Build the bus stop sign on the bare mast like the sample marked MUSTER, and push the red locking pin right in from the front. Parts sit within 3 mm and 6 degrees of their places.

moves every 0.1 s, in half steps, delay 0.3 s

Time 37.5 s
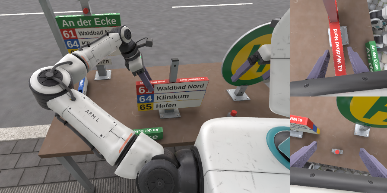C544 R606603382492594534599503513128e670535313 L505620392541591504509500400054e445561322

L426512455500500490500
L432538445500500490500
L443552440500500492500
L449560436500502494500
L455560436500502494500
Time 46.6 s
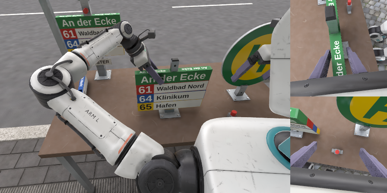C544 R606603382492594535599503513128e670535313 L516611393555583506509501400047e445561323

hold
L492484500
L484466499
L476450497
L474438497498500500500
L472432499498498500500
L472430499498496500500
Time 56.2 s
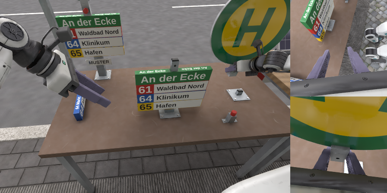C544 R610621427494566575600500509039e672571329 L467587340550583525546499411054e437556253

R417446480e441466520
R415444478e437466517
R415446476504500500500e435466513
R415448474
R417448470
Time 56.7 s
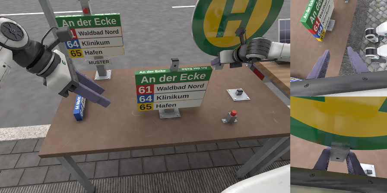C544 R588609424494566575600500509039e656560336 L467587340550583525546499411054e437556253

R417446468
R417448468
R419448467
R420448463
R422448459
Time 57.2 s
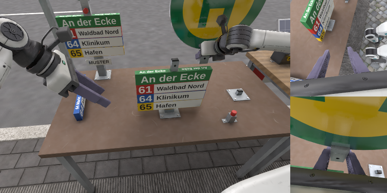C544 R563594416494565576600499508039e637552339 L467587340550583525546499411054e437556253

R424452459
R434458461
R443468464
R457478472
R469488481
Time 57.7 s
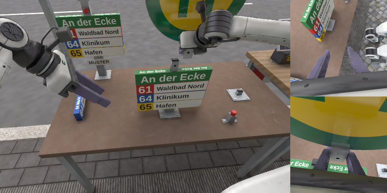C544 R540582406494565576600499508039e617545336 L467587340550583525546499411054e437556253

R484494491
R496496496
hold
hold
hold
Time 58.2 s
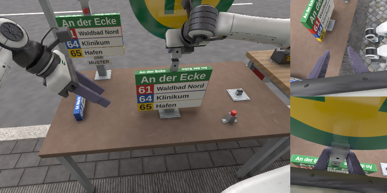C544 R529578400494564576600499508039e607543333 L467588340550583525546499411054e437556253

hold
R500506498
R498516498500500500500
R498518498
R500516500
R502524498
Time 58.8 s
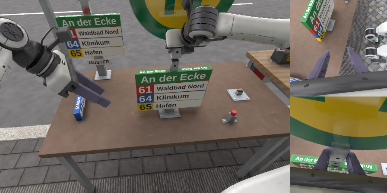C544 R529579400494564576600500509039e607544333 L467587340550583525546499411054e437556253

R500536498
R500540498
R500538498498500498500
R500532498
R500522498500500500527
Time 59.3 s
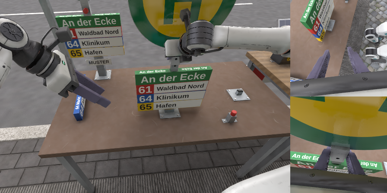C544 R529587400493564576600500509039e608546335 L467588340550583525546499411054e437556253

R500508498
hold
hold
hold
hold
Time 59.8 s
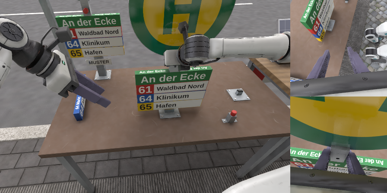C544 R529595400493564576600500509039e608549337 L467587340550583525546499411054e437556253

hold
hold
hold
hold
hold
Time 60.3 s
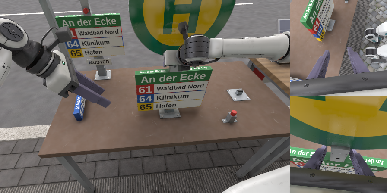C544 R529595400494564576600500509066e608549337 L467587340550583525546499411054e437556253

hold
R501484486
R503472468498498500500
R514492455492492498500e528480493
R526526451484486497500
R540550458480482497500
R553562466480478497482
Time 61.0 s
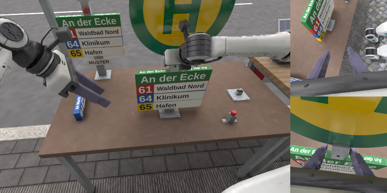C544 R529592396493565576600500509066e609547336 L467587340550583525546499411054e437556253

R563564473480478495500
R571560477478480493500
R575554479478482493500
R581552481480482493500
R585548484482484491500
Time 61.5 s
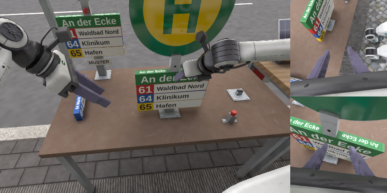C544 R542605385483577562596500527066e628550339 L467587340550583525546499411054e437556253

R587544486482484491500
R589540488482484491500e579528477
R593540488482484491500e575526471
R595536488482484489500
R597536488484486489500
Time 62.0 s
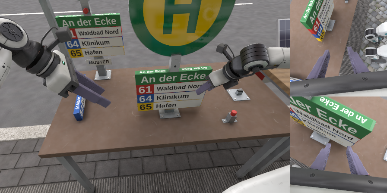C544 R564618380479587544590500543048e652560338 L467587340550583525546499411054e437556253

R595536490484486489500
R592534492486486489500
R580534493488488490500
R568534493488490491500
R548532496490492492500
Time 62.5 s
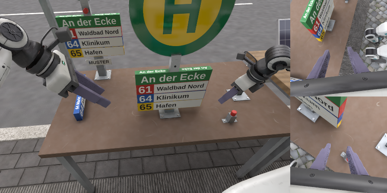C544 R591629377482595527582500557048e672569329 L467587340550583525546499411054e437556253

R532530497494494494500
R516518499496496496500
hold
hold
hold
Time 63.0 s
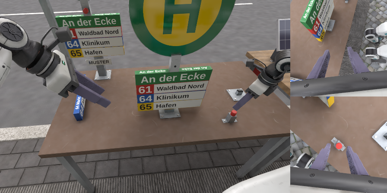C544 R607638376486598516577500564048e679575324 L467587340550583525546499411054e437556253

R498522502502502500500
R496544502e500506502
R496554502e500506502
R496550504
R498540504
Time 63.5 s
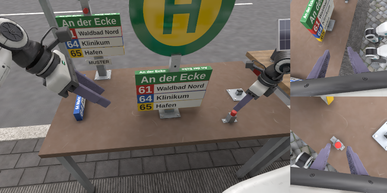C544 R608639376487598516576500565048e679575324 L467587340550583525546499411054e437556253

R498528502
R498514500
R500504500
hold
R500500500500500502460
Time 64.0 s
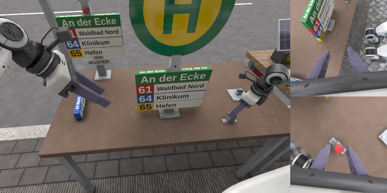C544 R607652377487598516577499564048e678578325 L467587340550583525546499411054e437556253

R500500500500500502460
R500500500500500500460
R500498500500500500464
hold
hold
